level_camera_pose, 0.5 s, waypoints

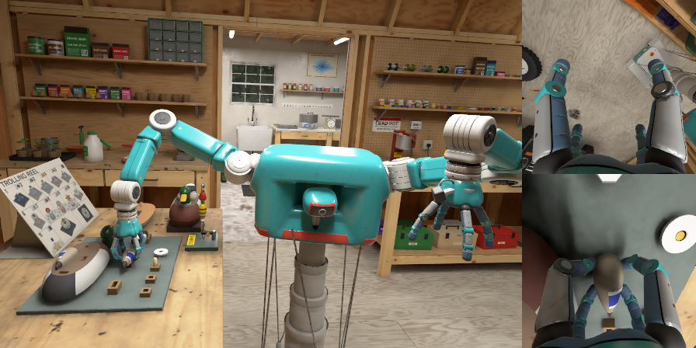R -408 527 1021, 1 100 0, 78 -1 -63, 46, tips 0 -30 122, 29 0 122, 0 30 122, -30 0 122. L 395 268 640, 0 100 -1, -99 0 13, 126, tips 0 73 123, 73 0 123, 0 -73 123, -73 0 123. Base. Camera 569, 1 23 97, 100 -4 0
R398632505501600500578499437046t500500500i500500500m500500500r500500500 L599567410500600499401500513126t500500500i500500500m500500500r500500500 B500500500

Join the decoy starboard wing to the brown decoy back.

R398627505501600500578499437032t500522490i471500486m500471486r529500485
